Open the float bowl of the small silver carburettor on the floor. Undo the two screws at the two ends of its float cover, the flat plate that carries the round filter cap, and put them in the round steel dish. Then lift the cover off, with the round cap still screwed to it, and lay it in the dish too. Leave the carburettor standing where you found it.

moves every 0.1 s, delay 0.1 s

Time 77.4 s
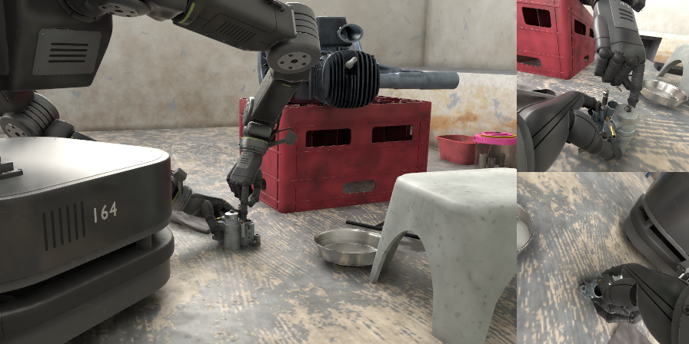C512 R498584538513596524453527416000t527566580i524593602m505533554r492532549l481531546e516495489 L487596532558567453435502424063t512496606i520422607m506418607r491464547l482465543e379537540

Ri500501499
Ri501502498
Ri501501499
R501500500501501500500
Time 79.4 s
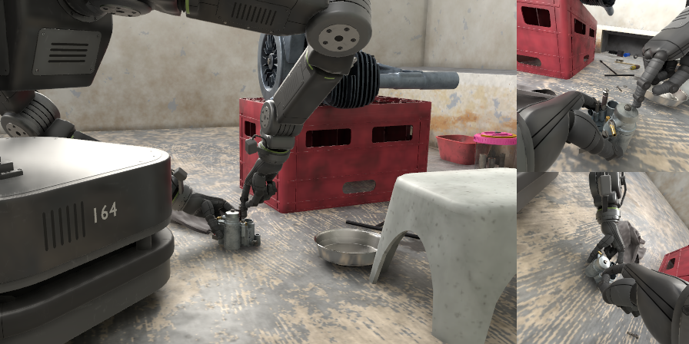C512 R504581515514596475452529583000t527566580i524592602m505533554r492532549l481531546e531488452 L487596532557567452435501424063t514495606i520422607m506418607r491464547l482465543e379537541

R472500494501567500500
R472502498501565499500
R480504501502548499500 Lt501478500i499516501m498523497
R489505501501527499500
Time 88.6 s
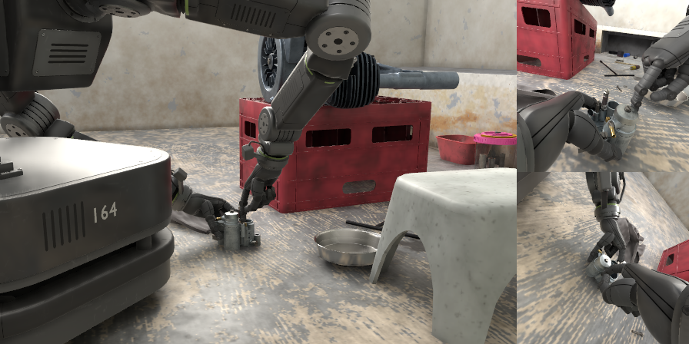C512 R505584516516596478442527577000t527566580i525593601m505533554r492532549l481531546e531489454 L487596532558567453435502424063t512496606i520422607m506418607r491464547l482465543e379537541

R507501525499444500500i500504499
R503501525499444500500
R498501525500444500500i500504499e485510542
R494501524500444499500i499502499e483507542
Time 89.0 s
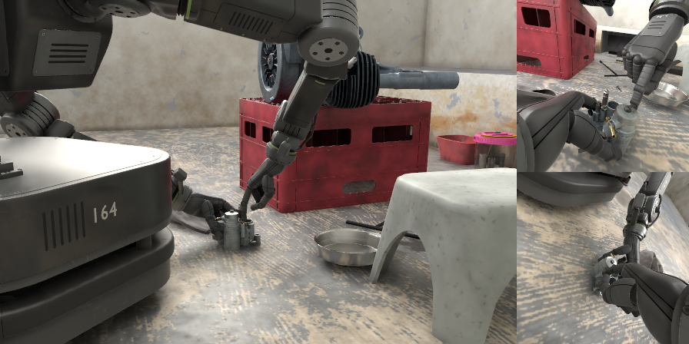C512 R508584524526596493407527525000t527566580i525595601m505533554r492532549l481531546e528492465 L487596532558567452435502424063t512496606i520422607m506418607r491464547l482465543e379537541

R490500523501443499500e481506543
R487501522500443499500i500502499e478506542
R483501519500443499500i500501500e478504538
R481501517500444499500i501501500e478503536
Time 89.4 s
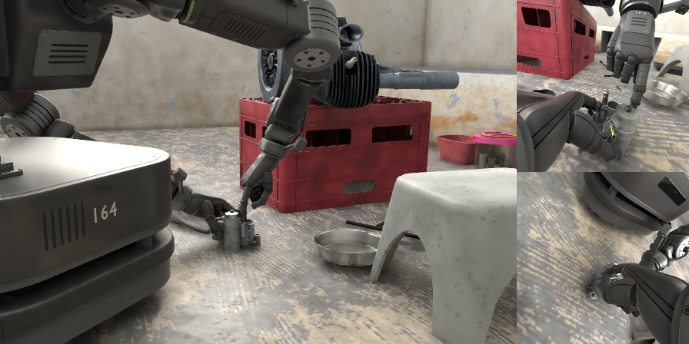C512 R506584533524596511411527463000t527566580i524594601m505533554r492532549l481531546e522494479 L487596532558567453435502424063t512496606i520422607m506418607r491464547l482465543e379537541

R478501513501444499500e481501529
R478501510501446499500e483499525
R483501505501460499500
hold
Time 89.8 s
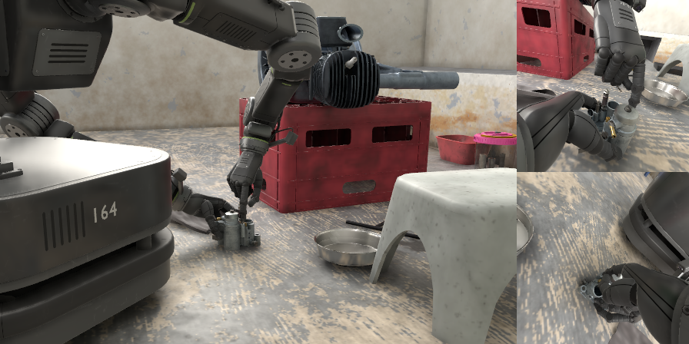C512 R498583538513596523452527417000t527566580i524594602m505533554r492532549l481531546e516495489 L487596532558567453435502424063t513496606i520422607m506418607r491464547l482465543e379537541

Ri501501500
hold
Ri501500500
R500501500
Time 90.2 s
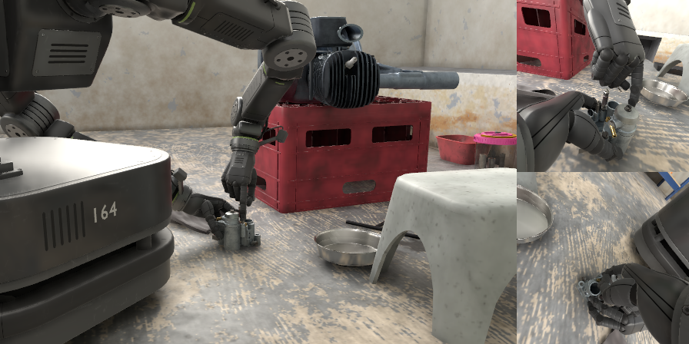C512 R496583539509596525468527409000t527566580i524594602m505533554r492532549l481531546e514494492 L487596532558567453435502424063t513496606i520422607m506419607r491464547l482465543e379537541

R503497500501506500500i501499500
R507493499501515500500i502500500
R514491495501533500500
R520493491501549500500e517497477
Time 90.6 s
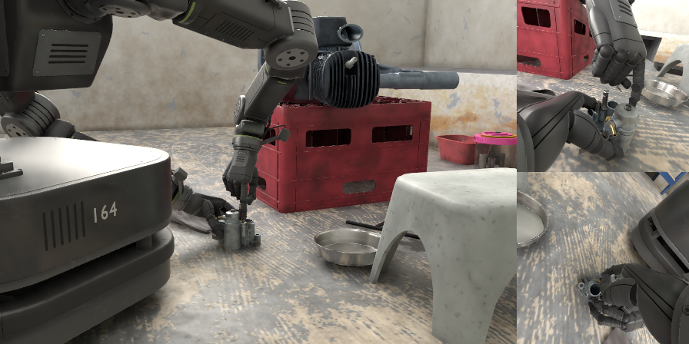C512 R497582538511596525459527413000t527566580i525593602m505533554r492532549l481531546e515494491 L487596532557567452435501424063t514496606i520422607m506419607r491464547l482465543e379537541

R523496486500561500500i499499500e521496467
R523498482500565500500e522496463
R518499478500567500500e523495456 Lt501478500i500513501
R514499474500567500500e522494453
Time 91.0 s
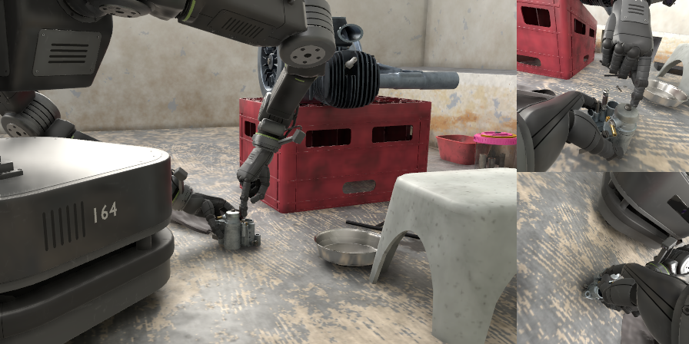C512 R505581533525596512413528459000t527566580i525592602m505533554r492532549l481531546e521493481 L487596532557567452435501424063t515496606i520422607m506419607r491464547l482465543e379537541

R508499472500567500500e520490451
R503499471500566500500e517489452
R497499471501566501500e513488457 Lt500478500m499522497
R491499472501566501500e510489459
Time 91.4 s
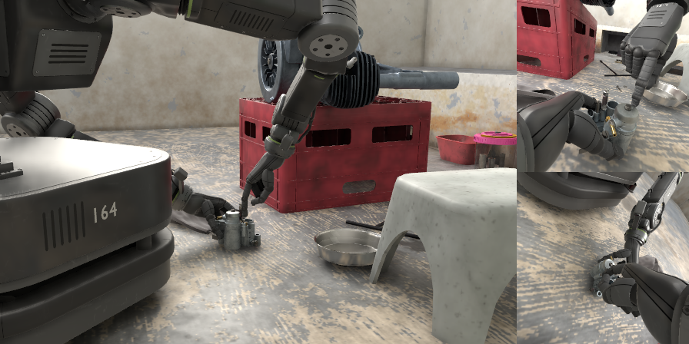C512 R508581523527596490410529533000t527566580i525592602m505533554r492532549l481531546e529490466 L487596532557567452435501424063t514496606i520422607m506419607r491464547l482465543e379537541

R485499474501567501500e506499460
R479500476500567501500
R476499481500567501500
R474499487501567500500
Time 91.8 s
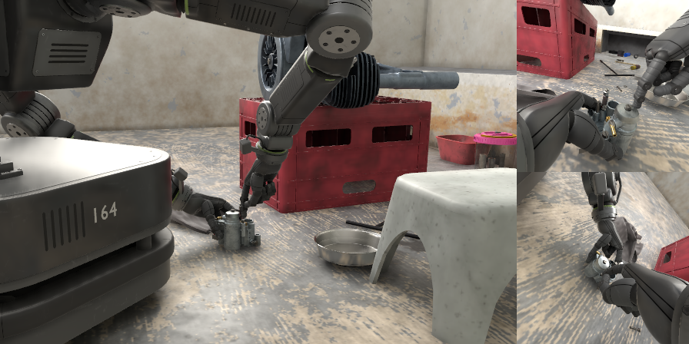C512 R503581514512596474459529587000t527566580i525592602m505533554r492532549l481531546e531488451 L487596532557567453436501424063t514496606i520422607m506419607r491464547l482465543e379537541

R472500494501568500500
R472502498502566499500
R479504501502548499500
R489505501501526499500
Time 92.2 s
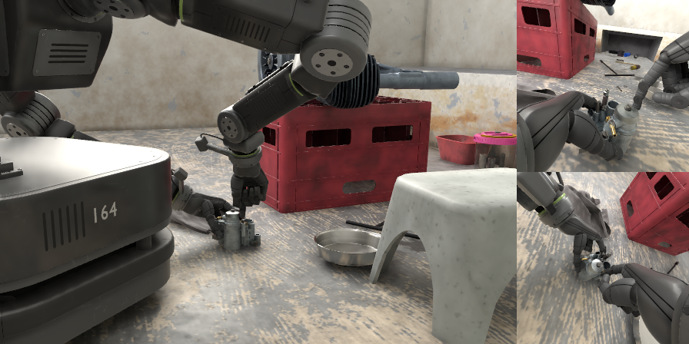C512 R493581511491596473532528591000t527566580i525592602m505533554r492532549l481531546e530496447 L487596532557567453436501424063t513496606i520422607m506419607r491464547l482465543e379537541

R496505501500509500500
R499505500 Lt500478500
R500504501
hold
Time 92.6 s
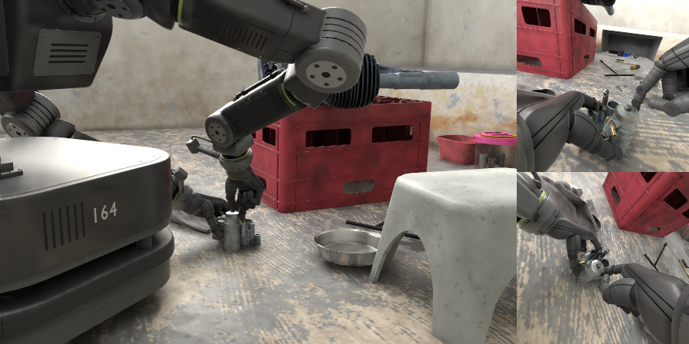C512 R491583511487596476544528585000t527566580i525592602m505533554r492532549l481531546e528501448 L487596532557567453436501424063t513496606i520422607m506419607r491464547l482465543e379537541

R501501502
R501501502
hold
R501502501i500503499
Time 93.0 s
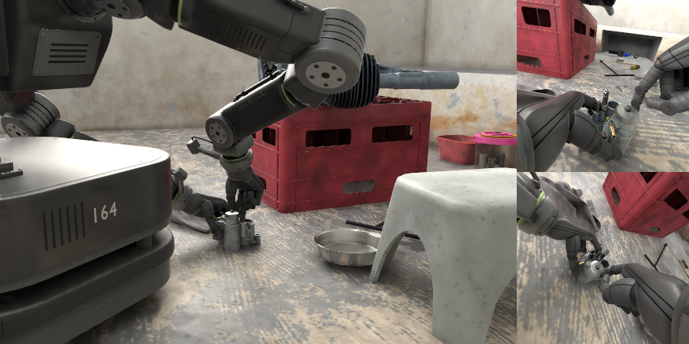C512 R491583512487596476544527586000t527566580i524590603m505533554r492532549l481531546e528501449 L487596532557567453436501424063t512496606i521422607m506419607r491464547l482465543e379537541

R500502499i500504498
Ri500505498
hold
Ri500506498
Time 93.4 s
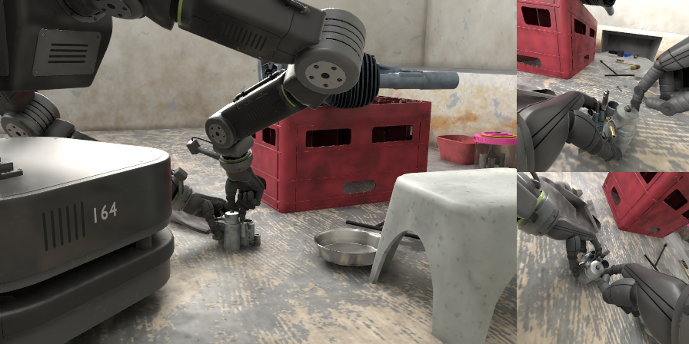C512 R491583512487596476544527586000t527566580i524590602m505533554r492532549l481531546e528501449 L487596532557567453435501424063t512496606i521422607m506419607r491464547l482465543e379537541

hold
Ri500506498
Lt503478500
R502502499499498500500e501497503
R508502499499484500500e503491499
R516501498499466500500i501506498e506482495
R522501500499452500500e507477495
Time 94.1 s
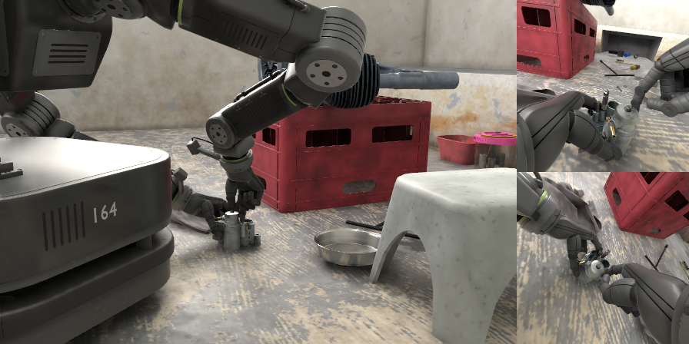C512 R491583512488596476540527588000t527566580i524590602m505533554r492532549l481531546e529500449 L487596532557567453435501424063t512496606i521422607m506419607r491464547l482465543e379537541

R524501503499446500500i501507498e506476504
R524502507499444500500
R523501511500444499500i500507497
R521501515500444499500i500507497 Lt505478500m497523497
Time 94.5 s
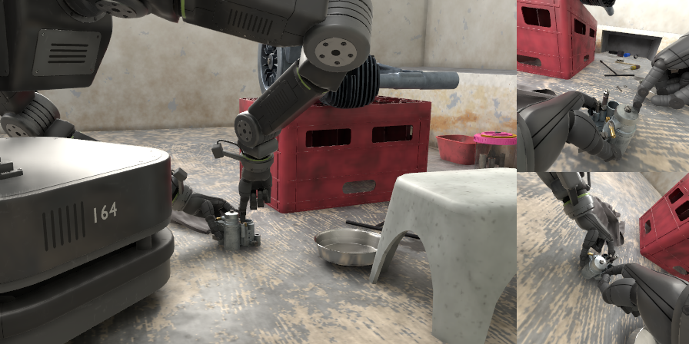C512 R499583512504596473485528595000t527566580i524592603m505533554r492532549l481531546e531492448 L487596532557567453435501424063t511496606i521422607m506418607r491464547l482465543e379537541

R519501519500444499500i500507497
R515501522499444499500
R512501524499444500500
R506501525500444500500
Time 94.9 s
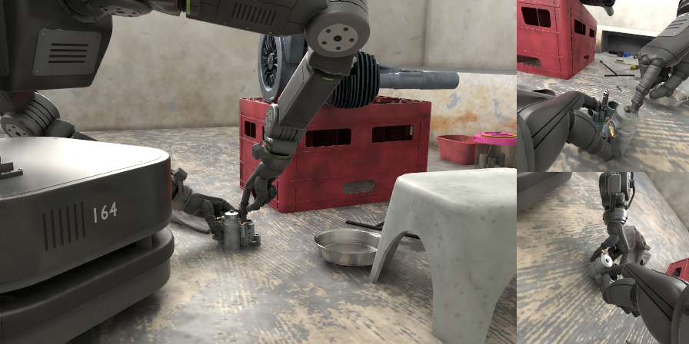C512 R506583518520596481430527566000t527566580i525594602m505533554r492532549l481531546e531488457 L487596532558567453435502424063t511496606i521422607m506418607r491464547l482465543e379537541

R502501526500444500500e487512539
R497501525500444499500i499504498e485509541
R494501525500444499500e482508544 Lt506478500
R490501523500444499500e480509543
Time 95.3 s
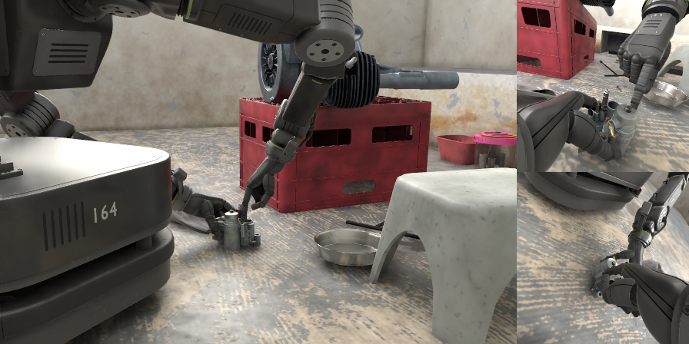C512 R508583526527596497404527510000t527566580i524594602m505533554r492532549l481531546e527492469 L487596532558567453435502424063t511496606i521422607m506418607r491464547l482465543e379537541

R487501522500444499500i500504497e479506540
R483501519500444499500i500503498e479504536
R481501517501444499500e479502534
R478501513501443499500i501503498e480500531
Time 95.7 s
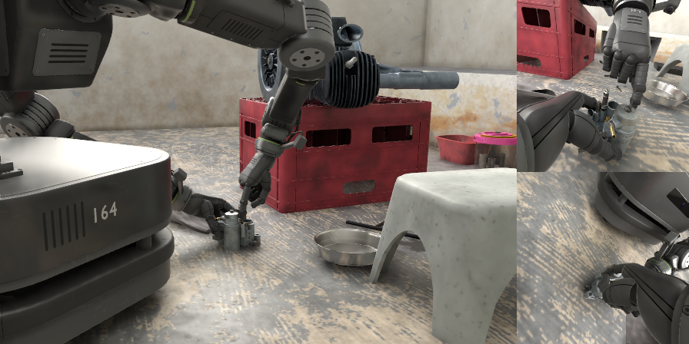C512 R504583534523596514418527449000t527566580i523594601m505533554r492532549l481531546e520494482 L487596532558567453435502424063t512496606i521422607m506418607r491464547l482465543e379537541

R478501509501445499500
R483501506500460499500
R490501502500478499500i502505498
R496501501
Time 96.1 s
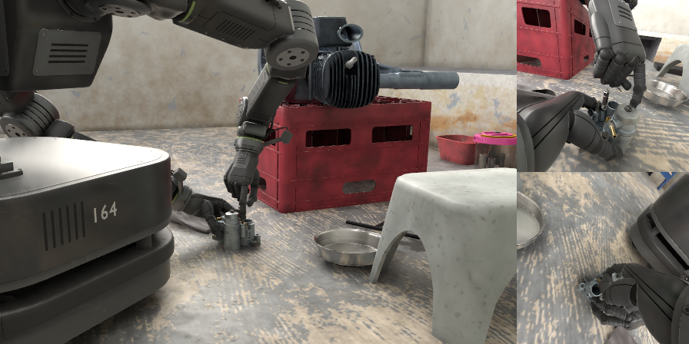C512 R497583538510596525463527411000t527566580i524594600m505533554r492532549l481531546e515494491 L487596532558567453435502424063t513496606i521422607m506419607r491464547l482465543e379537541

Ri502504499
hold
R501500499i501502499
R503496499501507500500i501501500
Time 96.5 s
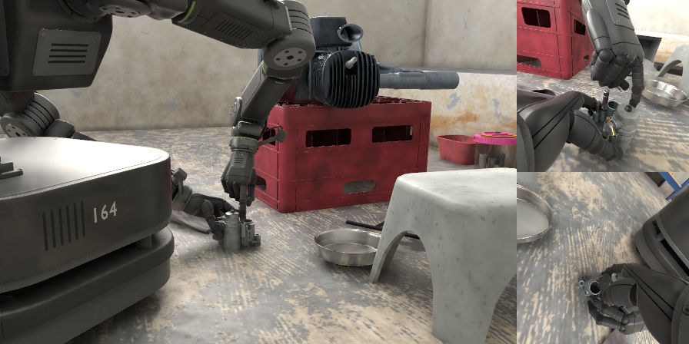C512 R496583539509596525469527409000t527566580i524595600m505533554r492532549l481531546e514494492 L487596532558567453435502424063t513496606i521422607m506419607r491464547l482465543e379537541

R507492498501516500500
R514491495501533500500i501500500
R520493491500549500500i500499501e517497476
R523496486500561500500i499497501e521497468
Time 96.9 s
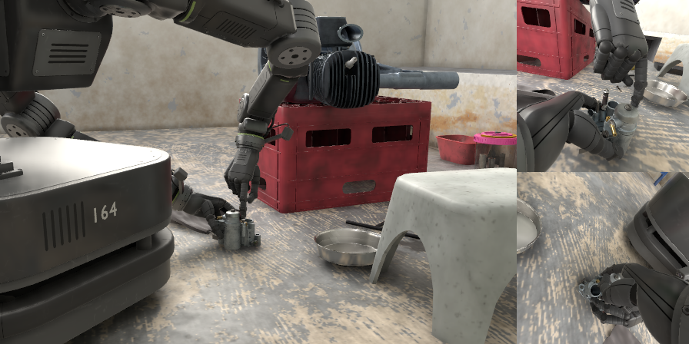C512 R499581538515596523448528419000t527566580i525595601m505533554r492532549l481531546e516493490 L487596532557567452435501424063t515496606i520422607m506419607r491464547l482465543e379537541

R522498482500566500500e522496463 Lt501478500m498522497
R518499478501567500500e523495457
R514499474501566501500e522494454
R509499471500566501500e520490452
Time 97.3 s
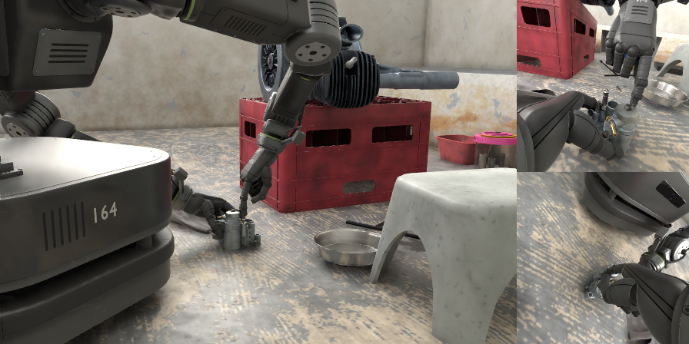C512 R507581531528596506407528478000t527566580i524592602m505533554r492532549l481531546e523492478 L487596532557567452435501424063t515496606i520422607m506419607r491464547l482465543e379536541

R503499470500566501500e517488453
R497499471500567500500e514485456 Lt500478500
R491500472501567500500e510488462
R484500474501567501500e506502458
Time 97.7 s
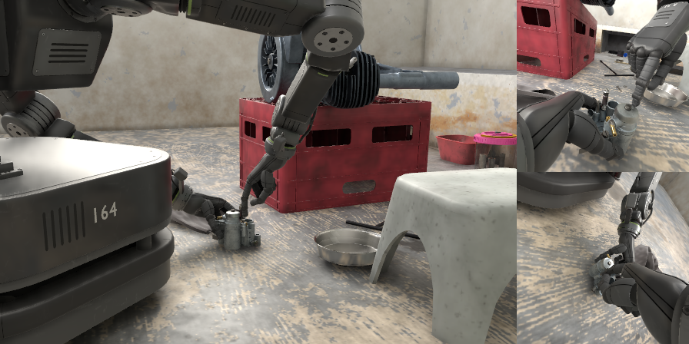C512 R508581520525596485418529550000t527566580i524592602m505533554r492532549l481531546e530488462 L487596532557567452435501424063t514496606i520422607m506419607r491464547l482465543e379536541

R479499477501566502500e502514457
R476499482501567501500
R475499487501567500500
R472500493501568500500
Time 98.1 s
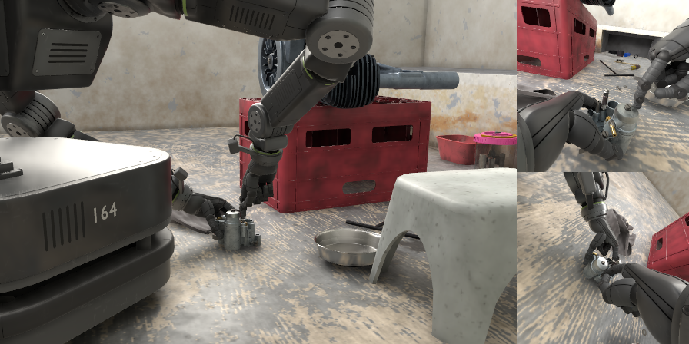C512 R500581512507596472477529593000t527566580i524592602m505533554r492532549l481531546e531490448 L487596532557567452435501424063t514496606i520422607m506419607r491464547l482465543e379536541

R472502498501565500500 Lt500478500m499522497
R479503501501548500500
R489505501
R496505501500509499500
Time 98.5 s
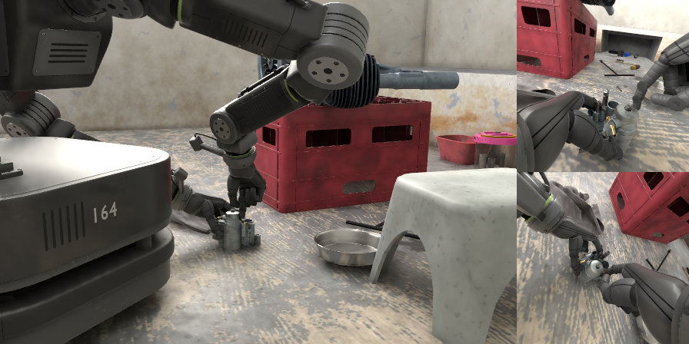C512 R491582511488596475540528587000t527566580i524592602m505533554r492532549l481531546e529499447 L487596532557567452435501424063t513496606i521422607m506419607r491464547l482465543e379536541

R499506501500502499500
hold
R500502501
R501502501i500500501
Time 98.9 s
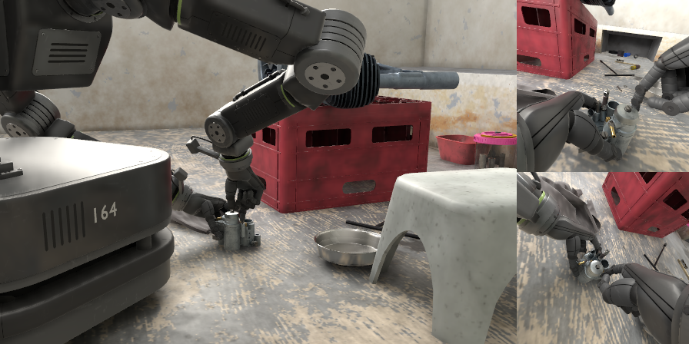C512 R491583512487596476544527585000t527566580i524591602m505533554r492532549l481531546e528501448 L487596532557567453435501424063t512496606i521422607m506418607r491464547l482465543e379537541

R501502502
Ri500502500
Ri500502499
R500503499i500502499
R500503498
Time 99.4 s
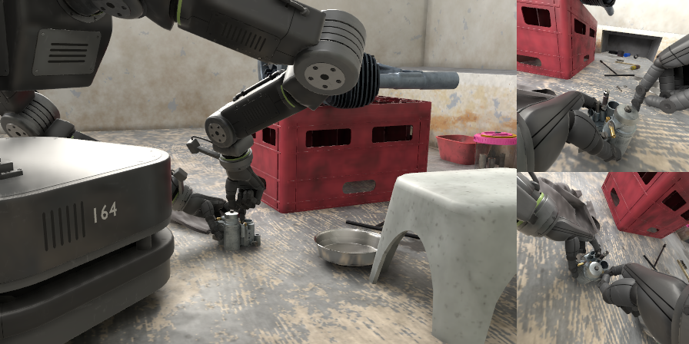C512 R491583512488596477544526586000t527566580i524589603m505533554r492532549l481531546e528501448 L487596532557567453435501424063t511496606i521422607m507418607r491464547l482465543e379537541

Ri500504498 Lt504477500i499512501
Ri500505498
Ri500506498
Ri500505498
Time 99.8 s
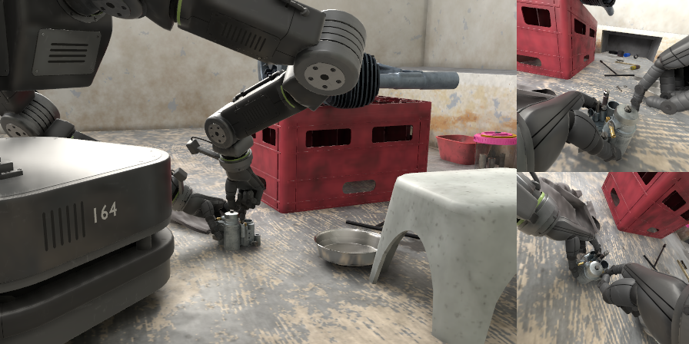C512 R491583512488597477544526586000t527566580i524590602m505533554r492532549l481531546e528501448 L487596532557567453435501424063t511496606i521422607m507418607r491464547l482465543e379537541

Ri500505498
hold
R500497499 Lt505477500m497522497
R500494499e502494502
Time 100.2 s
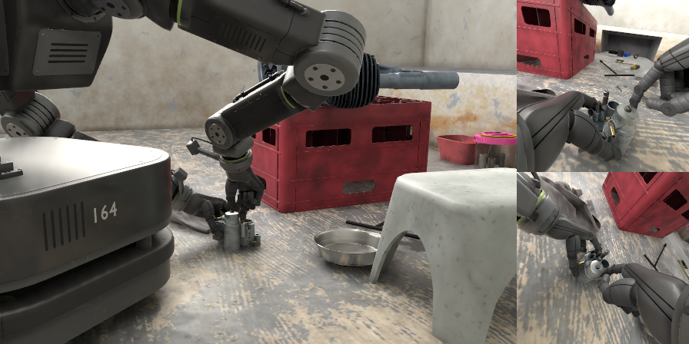C512 R491583512488596476544527586000t527566580i524594601m505533554r492532549l481531546e528502448 L487596532557567452435501424063t512496606i521422607m507418607r491464547l482465543e379537541

R500493500
Ri500499501
R500498500i500497501
hold
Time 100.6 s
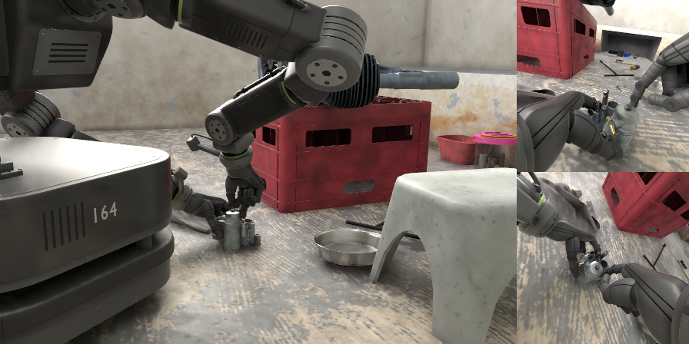C512 R491582512487596476544527585000t527566580i524595601m505533554r492532549l481531546e528500448 L487596532557567452435501424063t514496606i520422607m506419607r491464547l482465543e379536541

hold
R500500498
R499500497
R499500497 Lt501478500
hold
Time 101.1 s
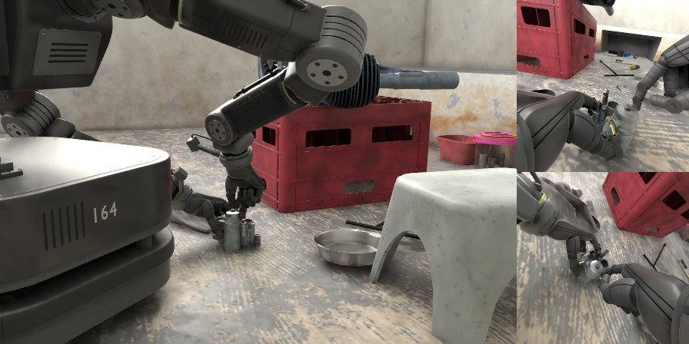C512 R491582511487596476544528585000t527566580i524592602m505533554r492532549l481531546e528500448 L487596532557567452435501424063t514496606i520422607m506419607r491464547l482465543e379536541

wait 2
R500501500
R500502500
R500503500
R500504500
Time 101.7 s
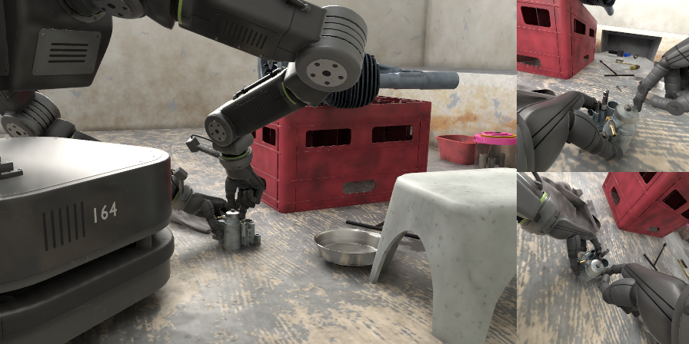C512 R491582511487596475544528585000t527566580i524592602m505533554r492532549l481531546e528500448 L487596532557567452435501424063t513496606i520422607m506419607r491464547l482465543e379536541

Ri500499501
hold
hold
Ri500502499
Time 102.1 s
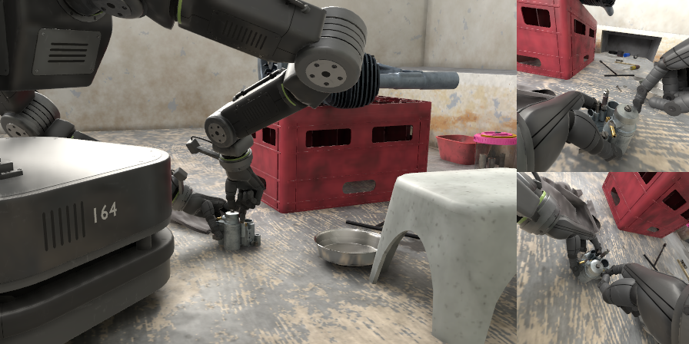C512 R491583511488596477544527586000t527566580i524590603m505533554r492532549l481531546e528500448 L487596532557567453435501424063t512496606i520422607m506418607r491464547l482465543e379537541

hold
Ri501503499
hold
hold
R500502500i501504499
R500502501
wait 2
Ri500502499
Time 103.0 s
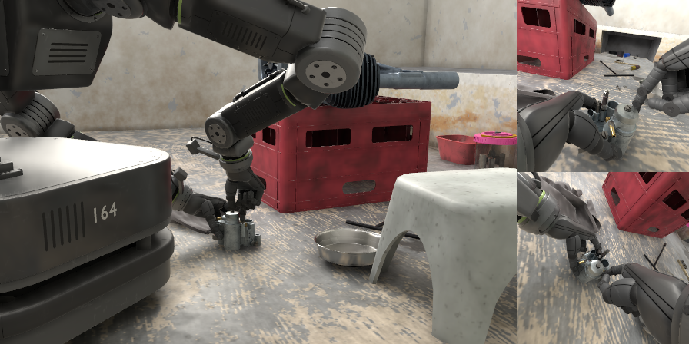C512 R491583511488596476544527586000t527566580i524591603m505533554r492532549l481531546e528501448 L487596532557567453435501424063t512496606i520422607m506418607r491464547l482465543e379537541

hold
Ri500503498
Ri500504498
hold
R500502499i500505498
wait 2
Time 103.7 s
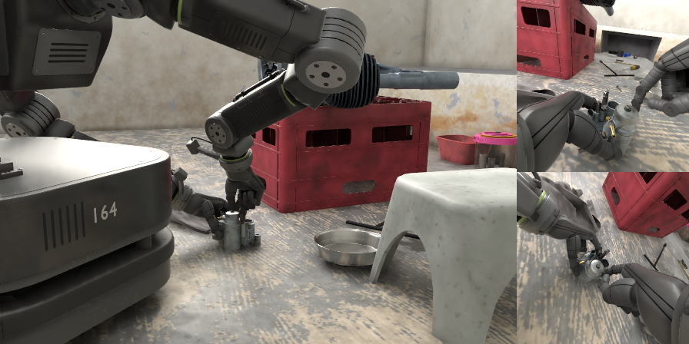C512 R491583511488596476544527586000t527566580i524592602m505533554r492532549l481531546e528501448 L487596532557567452435501424063t512496606i520422607m506418607r491464547l482465543e379537541

Ri501505498
hold
hold
R508501499499482500500
R516501498499464500500
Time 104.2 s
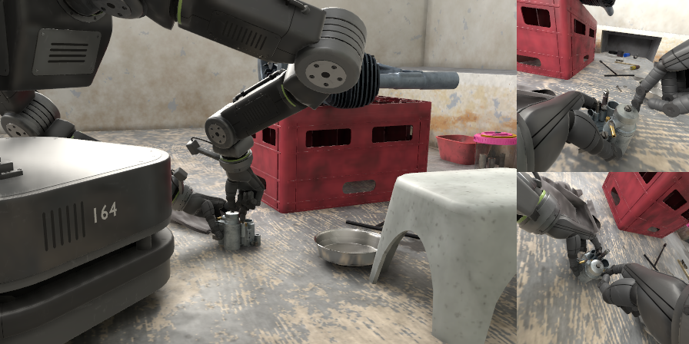C512 R491583511488596476544527586000t527566580i524592602m505533554r492532549l481531546e528501448 L487596532557567452435501424063t512496606i520422607m506418607r491464547l482465543e379537541

R522501500499449500500
R524501503499445500500e507475504
R524501508499444500500
R523501512499444500500
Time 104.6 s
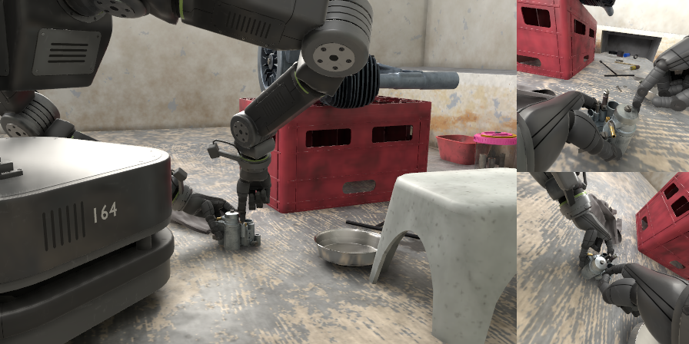C512 R498583511502596473491527596000t527566580i524593602m505533554r492532549l481531546e530495446 L487596532558567453435502424063t512496606i520422607m506418607r491464547l482465543e379537541

R521500515500444500500
R518500518500444499500
R514500521500444499500
R510500523499444499500
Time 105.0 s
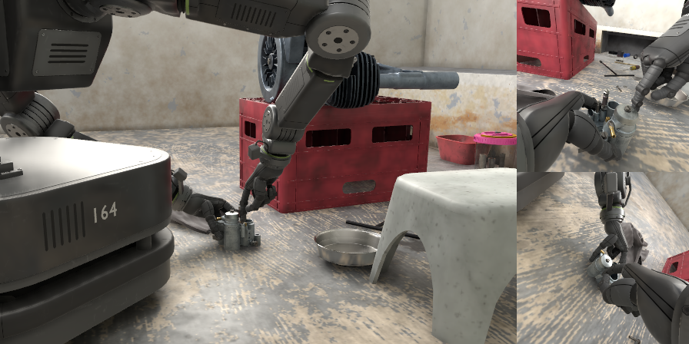C512 R506583516519596480435527571000t527566580i525594601m505533554r492532549l481531546e531488454 L487596532558567453435502424063t511496606i520422607m506418607r491464547l482465543e379537541

R506500525499444500500i500502500
R502501525500444500500
R497501525500444500500i500501500e485510542
R493501524500444499500i501503499e483508543
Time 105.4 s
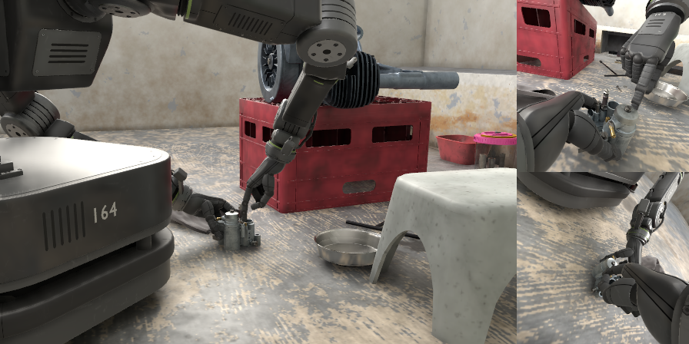C512 R508583525527596496405527516000t527566580i524594602m505533554r492532549l481531546e528492465 L487596532558567453435502424063t511496606i520422607m506418607r491464547l482465543e379537541

R490501523500443499500e481505542
R487501521500443499500e479507541 Lt505477500
R483501518500443499500i500502499e479504538
R480501515500444499500e479502535
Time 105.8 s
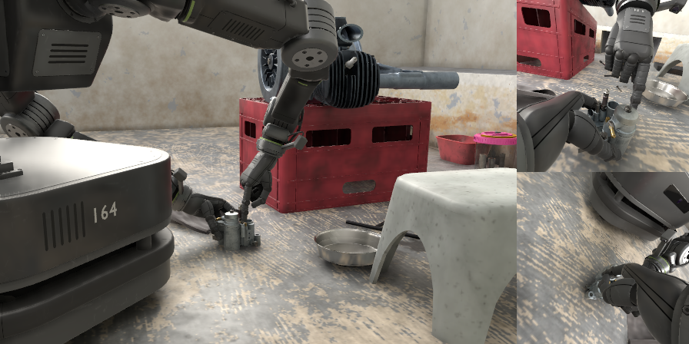C512 R505583533523596513415527455000t527566580i524594602m505533554r492532549l481531546e522494479 L487596532558567453435502424063t511496606i520422607m506418607r491464547l482465543e379537541

R477501512500444499500i501501499
R478501508500447499500i501503498
R484501505500462499500i501503498
R491501502501479499500
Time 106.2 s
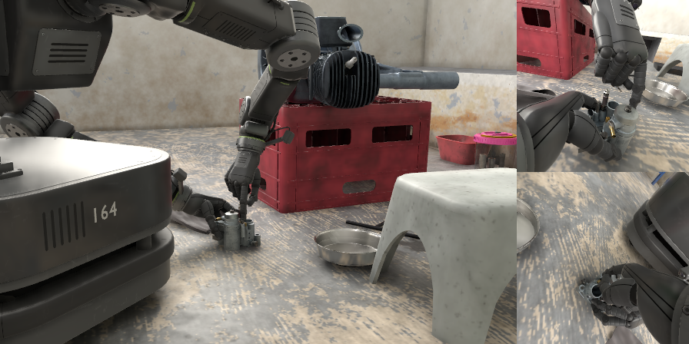C512 R497583538511596524459527413000t527566580i524592602m505533554r492532549l481531546e516494489 L487596532558567453435502424063t512496606i520422607m506418607r491464547l482465543e379537541

Ri501502498
hold
hold
R503496499500508500500
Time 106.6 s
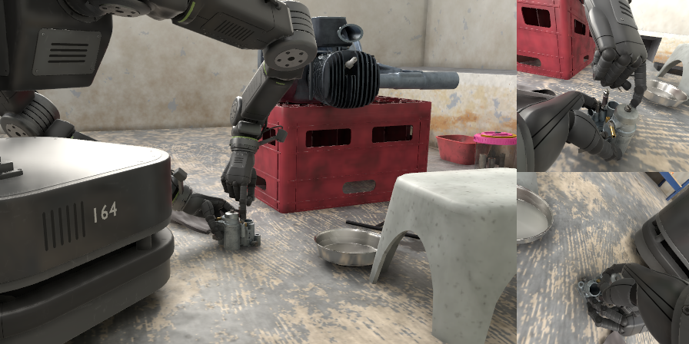C512 R496583538509596526469527409000t527566580i524593601m505533554r492532549l481531546e515494491 L487596532558567453435502424063t512496606i520422607m506418607r491464547l482465543e379537541

R508492498500518500500i501500500
R515490494500536500500e513495484
R521492491501551500500i500499501e518495476
R523496485500561500500i499499501e521496468
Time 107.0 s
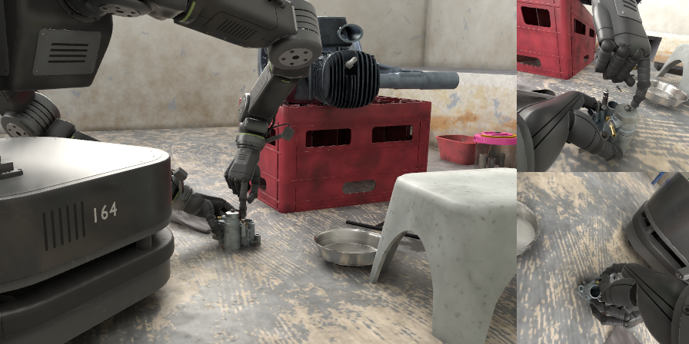C512 R499581537515596523447527420000t527566580i525593601m505533554r492532549l481531546e517493489 L487596532557567452435501424063t513496606i520422607m506419607r491464547l482465543e379536541

R522499481500565500500i499499501e522498461
R518499477500566500500e522497457
R513499474500567500500e521495454
R507499472501567500500e519492453
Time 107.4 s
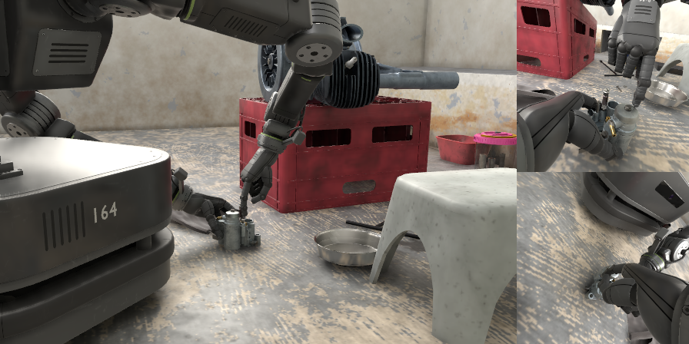C512 R507581530528596506406528479000t527566580i524592602m505533554r492532549l481531546e524492477 L487596532557567452435501424063t513496606i520422607m506419607r491464547l482465543e379536541

R502499471501567500500e516490454
R496500471501566501500e513487456
R491499472501566501500e509491460
R484499474500566501500e505501461
